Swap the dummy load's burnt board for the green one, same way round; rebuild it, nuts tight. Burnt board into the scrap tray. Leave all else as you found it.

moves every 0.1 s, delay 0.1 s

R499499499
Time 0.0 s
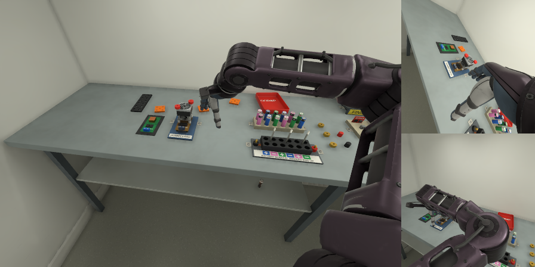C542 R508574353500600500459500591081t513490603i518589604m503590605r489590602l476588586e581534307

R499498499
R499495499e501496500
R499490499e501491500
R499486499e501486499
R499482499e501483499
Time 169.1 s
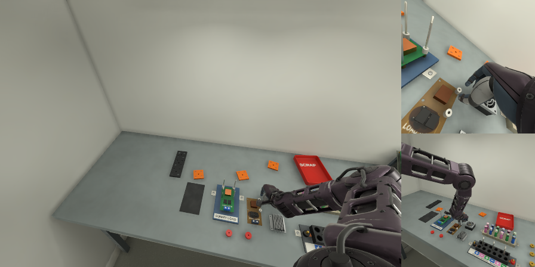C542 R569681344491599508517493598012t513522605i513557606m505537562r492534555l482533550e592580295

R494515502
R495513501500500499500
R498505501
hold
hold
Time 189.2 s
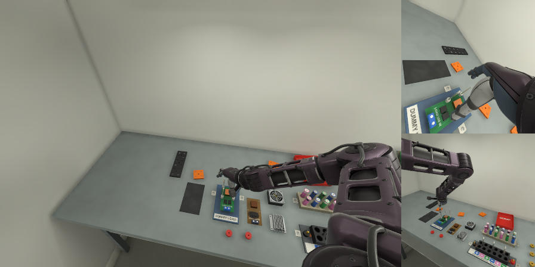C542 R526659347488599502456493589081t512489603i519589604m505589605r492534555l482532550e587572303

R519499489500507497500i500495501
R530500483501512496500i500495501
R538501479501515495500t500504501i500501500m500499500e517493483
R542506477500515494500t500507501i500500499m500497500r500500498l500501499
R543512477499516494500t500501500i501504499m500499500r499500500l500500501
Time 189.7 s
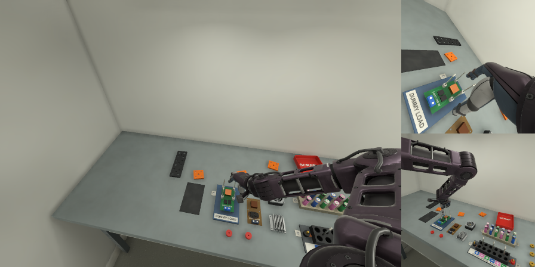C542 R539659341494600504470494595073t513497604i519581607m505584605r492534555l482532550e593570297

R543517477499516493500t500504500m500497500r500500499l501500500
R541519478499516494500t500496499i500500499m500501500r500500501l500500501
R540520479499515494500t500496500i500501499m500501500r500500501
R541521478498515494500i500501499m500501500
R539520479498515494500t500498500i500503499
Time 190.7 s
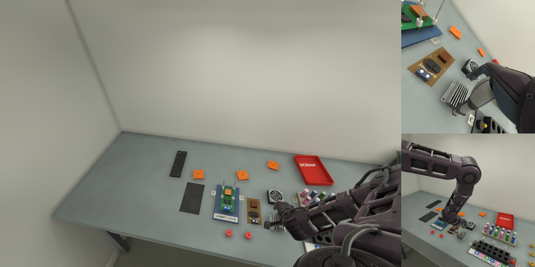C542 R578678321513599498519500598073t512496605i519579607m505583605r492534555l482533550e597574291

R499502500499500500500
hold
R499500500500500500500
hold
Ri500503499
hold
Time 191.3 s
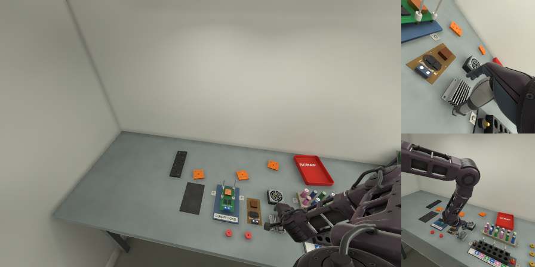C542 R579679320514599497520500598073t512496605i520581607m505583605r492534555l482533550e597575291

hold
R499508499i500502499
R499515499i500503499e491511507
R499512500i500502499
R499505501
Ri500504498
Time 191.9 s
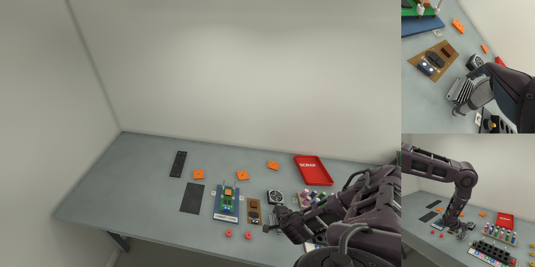C542 R579684320513599497519500598072t512496605i519579607m505583605r492534555l482533550e594578293

hold
Rt500505500i500504498m500495500
Ri501503498
Ri501503498m500495500
Rt500504500i501503498m500495500
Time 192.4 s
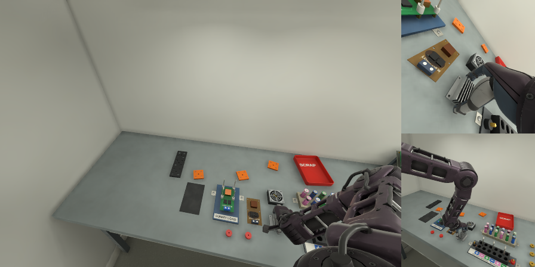C542 R579684320513599497520500598066t513500605i519579607m505579605r492534555l482533550e594579293

Rt500504500i500504498m500495500
Rt500504500i500504498m500495500
Rt500504500i500508498m500495500
Rt500501500m500499500
Rt500508500i500503499m500496499r500500499l501500499
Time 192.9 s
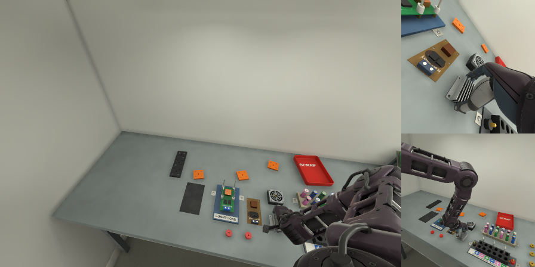C542 R579684320514599497520500598062t513504605i520582606m505574605r492534555l482533550e594579293

Rt501517499i500495501m500492499r500500497l501500498
Rt501522498i500490502m500489498
Rl501500498
Rt500519498i500493501m500484498r500500498l501500498
Rt500519497m500483497r500500498
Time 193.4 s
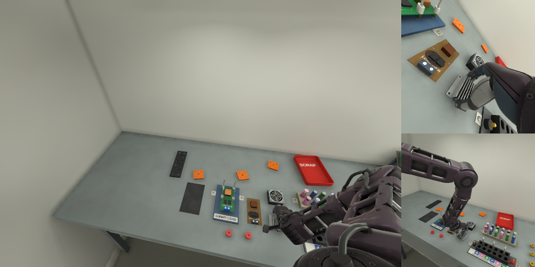C542 R579684320514599497520500598055t513509605i520578607m505575605r492534552l483533548e594579293

Rr500500498l500500498
R499497499r500500498l500500498
R499487499
R499474500r500500498l500500498
R499462500
R498455500
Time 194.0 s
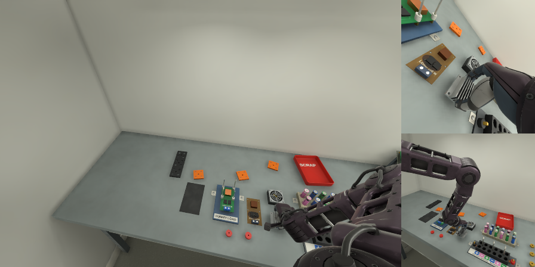C542 R579677320514599497520500598055t514508604i520577607m505575605r492534549l482533545e597575291

R494454503
R488457507500499500500t499520497r500501499l500501499
R478469514
R468480521
R461491525
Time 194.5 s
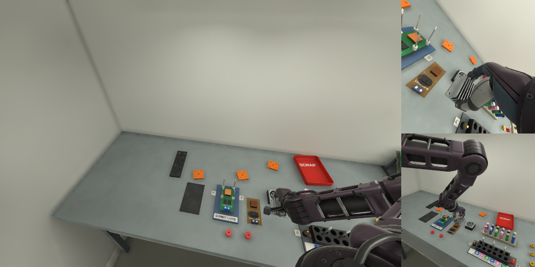C541 R572656325514599497519500598055t513508604i520577607m505575605r492534548l482534543e604562284

R459497527r500501499l500501500
R459500526
R460500525e475513530
R461499525
R460499526
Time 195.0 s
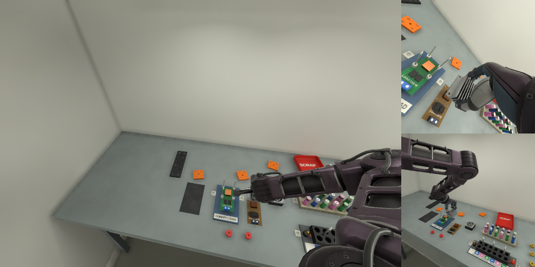C542 R551655338514599497519501598055t513508604i520577607m505575605r492535547l482535543e594570297

R460500525
R461499525
R467500520
R476502514
R487503507
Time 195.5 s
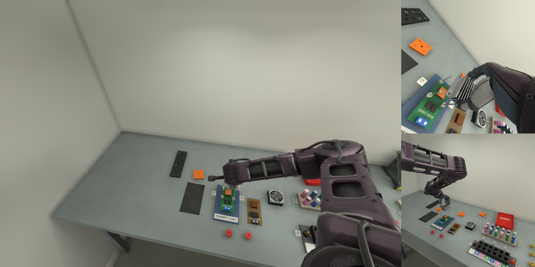C542 R533656351514599497519501598055t513508604i520577607m505575605r492535547l482535543e579576309

R496503502
hold
hold
hold
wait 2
R500500497500498499500
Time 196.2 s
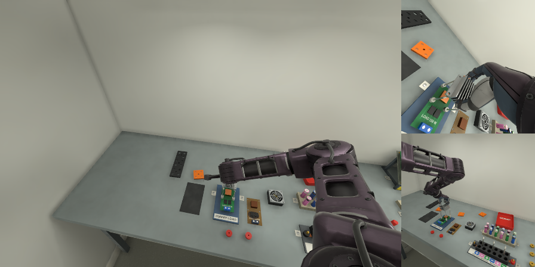C542 R531657352514599497519500598055t513508604i520577607m505575605r492535547l482535543e575577311

R501500495500496499500
R501500496
hold
Rt498520498m500484498r499501500
hold
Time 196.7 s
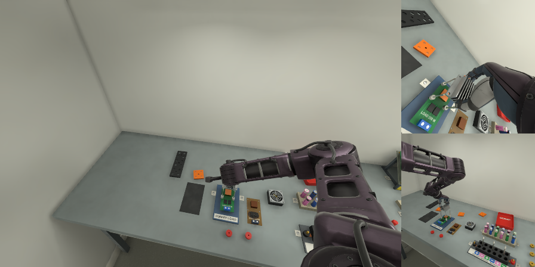C542 R531657351515599497515500599055t513508604i520577607m505575605r492535547l482535543e576577310

hold
R499499498
Rt501520497i500497500m500483497
hold
hold
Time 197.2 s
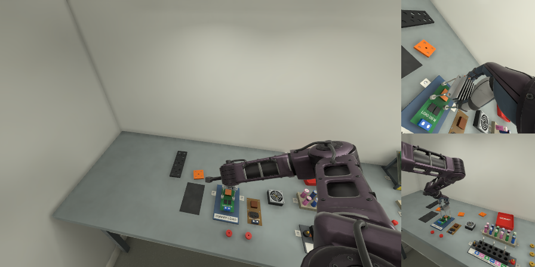C542 R531657351515599497515500599055t511508605i520577607m505575605r491536547l482535543e576577310

hold
hold
hold
R499499499500501499500
R498498499500502498500
hold
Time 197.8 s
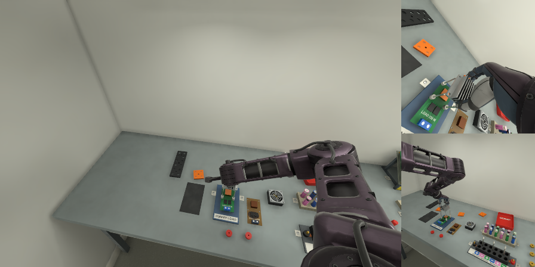C542 R531657351516599497516500599055t512508605i520577607m505575605r491536547l482535543e576577310

R499499499t502520497i499497500
R500500499
hold
hold
hold
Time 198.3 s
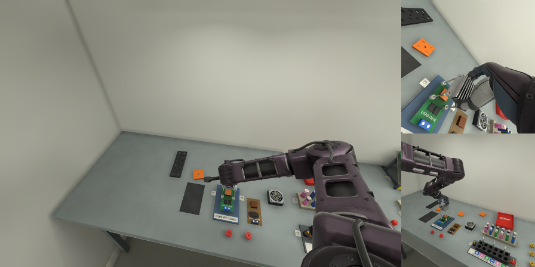C542 R531657351516599497517500599055t514509605i519577607m505575605r491536547l482535543e575578311

hold
R500499500
Rt499519497
hold
R499499499
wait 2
R499500499500499499500
R499501498500498498500
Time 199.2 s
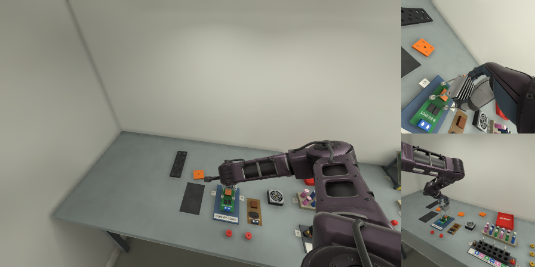C542 R531657351516599497517500599055t513508604i519577607m505575605r491536547l482535543e575578311

R499501498500499498500e497498503
R499501499
R499501499
R499501499
hold
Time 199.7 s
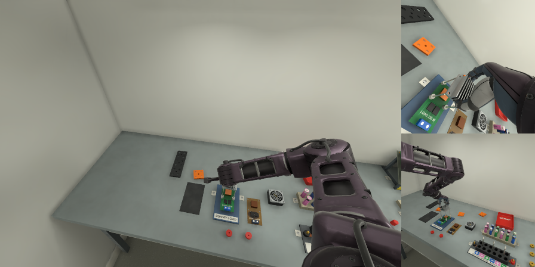C542 R531658351518598497516500599055t513508604i519577607m505575605r491536547l482535543e574577311

R499500499t498519497
hold
hold
hold
R500504499
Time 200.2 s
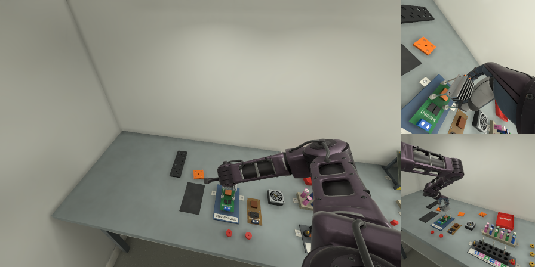C542 R531658351518598497516500599055t512508604i519577607m505575605r491536547l482535543e574577312

R500508499
R499511498
R499513498
R499518499
R499523499
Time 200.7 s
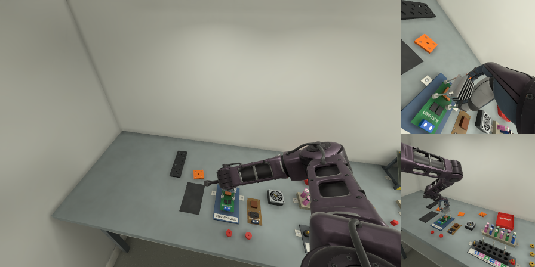C542 R531663351518598497516500599055t512508604i519577607m505575605r491536547l482535543e572580311

R500524499
R499522499
R500514499t501520498i501497501
R499506499t500515498m500487498
R499502499t500505500i500499500m500496500
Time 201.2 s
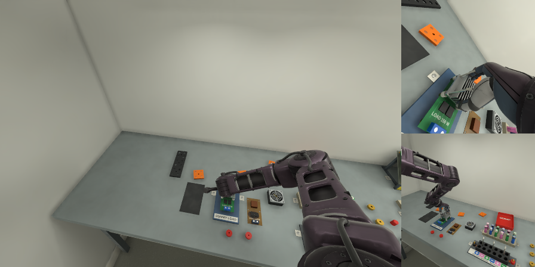C542 R531674351518598497516500599055t512508604i519577607m505575605r491536547l482535543e568587311

Rt500499500i499501500m500501500
Rt500497500i499503500m500503500
Rt499495500i500505500m500505500
Rt500487499i501508498m500508500r500500501l500500501
Rt500489500i501508498m500505500r500498505l501498505
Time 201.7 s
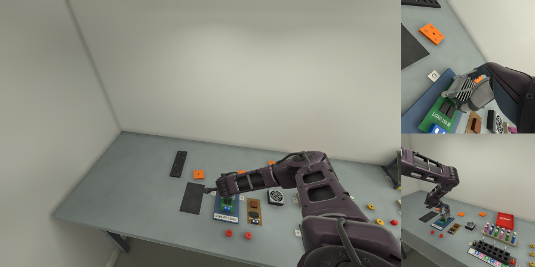C542 R531675351518598497516500599062t512505604i519582607m505578605r491536547l482535543e568587311

R499500498t501493500i502509497r500499504l500499503
Rt500499500i502507497
Rt500501500i501505498r500498503l501499502
Rr500498503l501499503
Ri501502499
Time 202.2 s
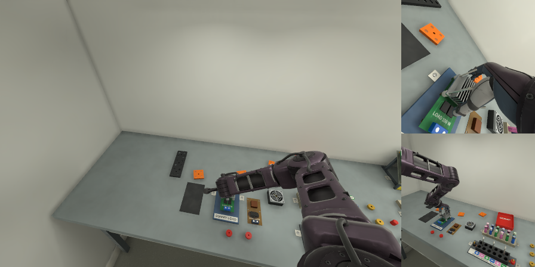C542 R531675351518598497516500599079t512496604i520591604m505583605r491534552l482534547e568587311

hold
R499497499i500499500r500501501l500500501
R499486499e504490502
R501474499e510483502
R507463498i500501500e519477499
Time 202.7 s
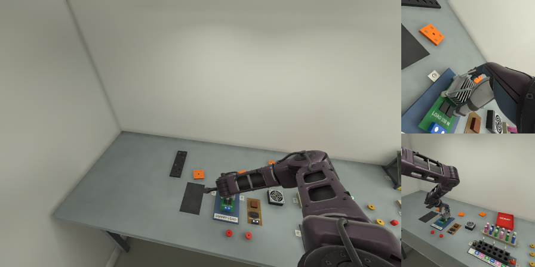C542 R531673351518598497516500599078t512496604i520589604m505583605r491533555l482533550e569586311

R516460498i499500500
R533474498i500497501
R549494497500501499500i500494501
R557507496
R557513496i500497500
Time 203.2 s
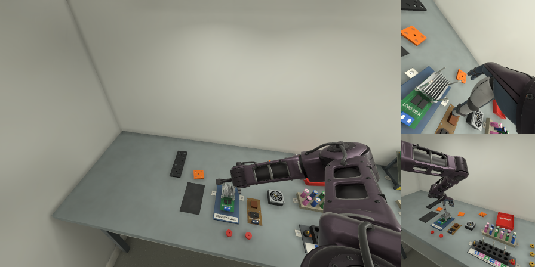C542 R545659351519598497516500599076t512496604i520586605m505583605r491534555l482533550e583575306

R555518496500501500500
R554521496
R552522497500501499500e509499490
R548520497e505501494
R536519498
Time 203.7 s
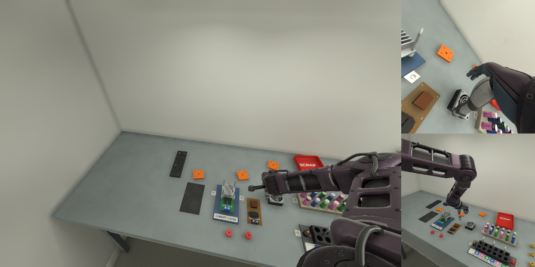C542 R574669349519598497518500598075t512496604i520583605m505583605r491534555l482533550e592573297

R523518498
R509512499
R501506500
hold
hold
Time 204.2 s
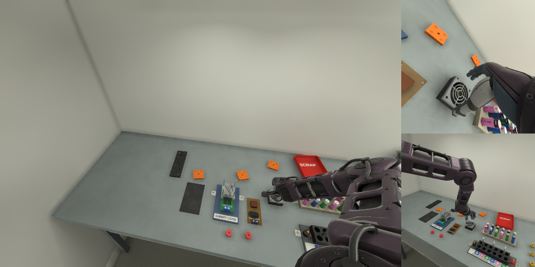C542 R585677349519598497518500598075t512495604i520583605m505583605r491534555l482533550e592576297

hold
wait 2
R501502498502500509500
R503504497504499519500
R504506496504498521500
R503507495503498517500
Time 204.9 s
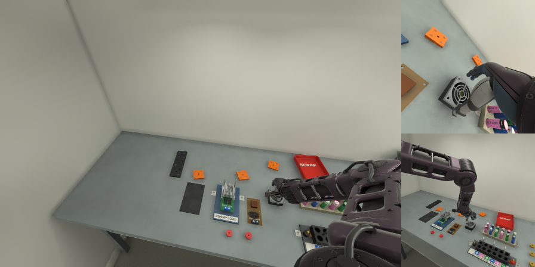C542 R586678348506600500517499598075t512495604i520583605m505583605r491534555l482533550e594576294

R502506496501499509500
R500503498t500506500i500495500m500495500
hold
Rt500506500
Rt500506500i500496500m500495500
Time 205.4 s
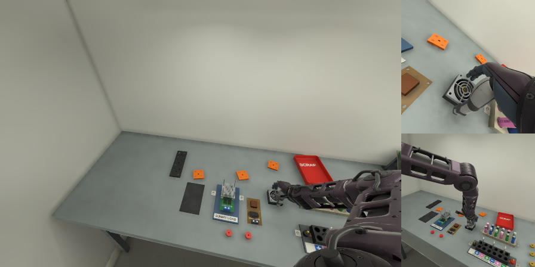C542 R586681347491600502516500599067t512500604i520579605m505580605r491534555l482533550e595579291

Rt500506500i500496500m500495500
Rt500506500i500496500m500495500
Rt500501500i500496500m500495500
Rt500504500i500499500m500499499
Rt500509500i500497500m500497499r500500499l500500499
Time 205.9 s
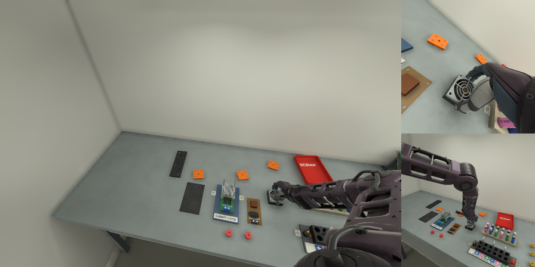C542 R586681347491600502516500599058t512504604i520574605m505574606r491534555l482533550e595579291

Rt501515499i500496500m500496499r500500497l501500498
Rt501514500m500494500
Rt501514499i499493500m500493499l501501498
Rr500500498l501500498
Rm500492499r500500498
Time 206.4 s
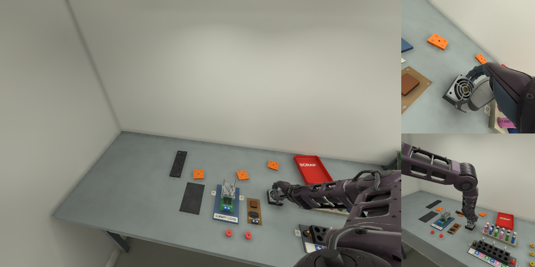C542 R586681347491600502516500599056t513507604i520575605m505575605r492534552l482533548e595579291

Rr500500498l500500498
R499498500
R499489500i500493500r500500498l500500498
R499481497
R496482483
R492488468500501500500r500501498l500501499
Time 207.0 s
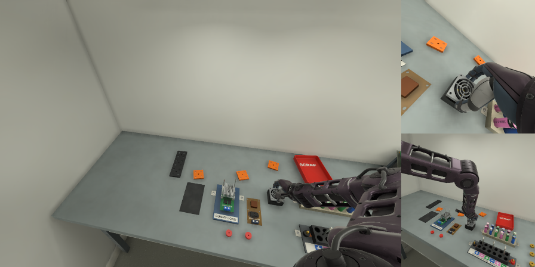C542 R586677347491600502516500599056t513506604i520575605m505574605r492533549l482533545e597576290

R490496458
R490505455500501500500
R491515458500501500500
R492522466500501500500
R494523476
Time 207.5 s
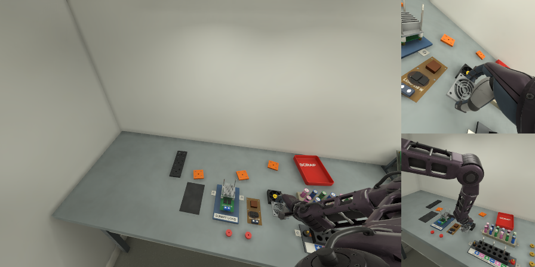C541 R582677327491600502518499598056t513506604i520574605m505574605r492534548l482534544e601572286

R496519487
R498512494
R499506499
Rm500493500r500501499l500501499
R499500500500501500500
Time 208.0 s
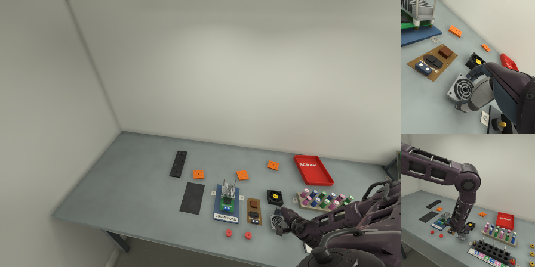C542 R581686320491600502518499598056t513506604i520574605m505574605r492534548l482534544e599579285

hold
hold
R499500500
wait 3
R499501500499500499500
R499502500
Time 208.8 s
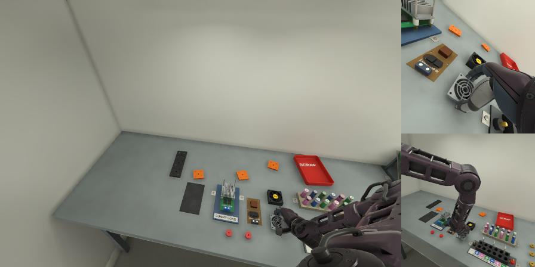C542 R581686320491600502519499598056t513506604i520574605m505574605r492535547l482535543e599579286

R499502500
R499502500t500510499i500495500m500495499r500501500
Rt500503500i500498500m500498500e497501504
Rt500499500i500501500m500501500r500499500
R498500500t500497500i500503500m500503500r500499500
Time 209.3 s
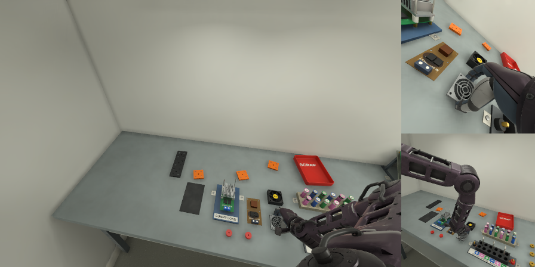C542 R581687320492600502519500598056t512506604i520575605m505575605r492536547l482535543e598580286

Rt500495500i500505500m500505500
Rt500490500i500509500m500510500r500500503l500499503
Rt500492500i500506500m500511500r500499503
Ri500503500m500510500r500499506l501498505
Rl500500503
